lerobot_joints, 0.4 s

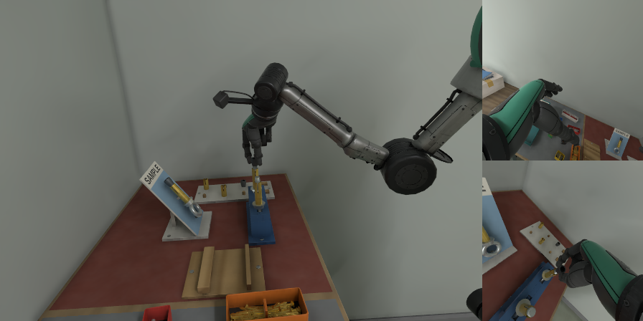R joints 27 14 10 105 -27 -111 52, 466 -443 156, 0 -1 -100, 18 -98 1, 0, tips 6 37 124, 24 58 125, 7 45 70, -10 41 62, -21 40 56. L joints 100 52 -38 131 71 -102 117, 393 118 569, 49 -63 -60, -82 -56 -8, 96, tips 15 12 123, 21 -106 124, 4 -106 125, -13 -107 122, -28 -104 102. Torso joints 308. Base. Camera 532 255 398, -4 -94 -33, -100 7 -7
{"right_j1.pos": 26.7, "right_j2.pos": 14.5, "right_j3.pos": 10.3, "right_j4.pos": 104.8, "right_j5.pos": -26.7, "right_j6.pos": -111.2, "right_j7.pos": 51.5, "right_grip.pos": 0, "right_thumb_x.pos": 6.0, "right_thumb_y.pos": 36.9, "right_thumb_z.pos": 124.2, "right_index_x.pos": 23.6, "right_index_y.pos": 58.0, "right_index_z.pos": 125.4, "right_middle_x.pos": 6.6, "right_middle_y.pos": 45.0, "right_middle_z.pos": 70.0, "right_ring_x.pos": -10.1, "right_ring_y.pos": 41.1, "right_ring_z.pos": 62.3, "right_little_x.pos": -21.2, "right_little_y.pos": 40.1, "right_little_z.pos": 56.2, "left_j1.pos": 99.6, "left_j2.pos": 52.5, "left_j3.pos": -37.6, "left_j4.pos": 130.8, "left_j5.pos": 70.7, "left_j6.pos": -101.9, "left_j7.pos": 116.9, "left_grip.pos": 100, "left_thumb_x.pos": 15.0, "left_thumb_y.pos": 12.0, "left_thumb_z.pos": 123.1, "left_index_x.pos": 21.1, "left_index_y.pos": -105.7, "left_index_z.pos": 124.2, "left_middle_x.pos": 4.0, "left_middle_y.pos": -106.2, "left_middle_z.pos": 125.3, "left_ring_x.pos": -12.6, "left_ring_y.pos": -106.9, "left_ring_z.pos": 121.5, "left_little_x.pos": -28.1, "left_little_y.pos": -104.4, "left_little_z.pos": 102.2, "t1.pos": 308.3, "forward.pos": 0.0, "left.pos": 0.0, "turn_left.pos": 0.0}

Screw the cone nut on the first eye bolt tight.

{"right_j1.pos": 26.7, "right_j2.pos": 14.5, "right_j3.pos": 10.3, "right_j4.pos": 104.8, "right_j5.pos": -26.7, "right_j6.pos": -111.2, "right_j7.pos": 51.5, "right_grip.pos": 0, "right_thumb_x.pos": 18.3, "right_thumb_y.pos": 44.2, "right_thumb_z.pos": 121.1, "right_index_x.pos": 17.4, "right_index_y.pos": 51.8, "right_index_z.pos": 122.4, "right_middle_x.pos": 6.6, "right_middle_y.pos": 44.9, "right_middle_z.pos": 70.0, "right_ring_x.pos": -10.2, "right_ring_y.pos": 41.0, "right_ring_z.pos": 61.5, "right_little_x.pos": -20.8, "right_little_y.pos": 40.2, "right_little_z.pos": 56.2, "left_j1.pos": 99.6, "left_j2.pos": 52.5, "left_j3.pos": -37.6, "left_j4.pos": 130.8, "left_j5.pos": 70.7, "left_j6.pos": -101.9, "left_j7.pos": 116.9, "left_grip.pos": 100, "left_thumb_x.pos": 15.0, "left_thumb_y.pos": 12.0, "left_thumb_z.pos": 123.1, "left_index_x.pos": 21.1, "left_index_y.pos": -105.7, "left_index_z.pos": 124.2, "left_middle_x.pos": 4.0, "left_middle_y.pos": -106.2, "left_middle_z.pos": 125.3, "left_ring_x.pos": -12.6, "left_ring_y.pos": -106.9, "left_ring_z.pos": 121.5, "left_little_x.pos": -28.2, "left_little_y.pos": -104.4, "left_little_z.pos": 102.2, "t1.pos": 308.3, "forward.pos": 0.1, "left.pos": -0.1, "turn_left.pos": 0.0}
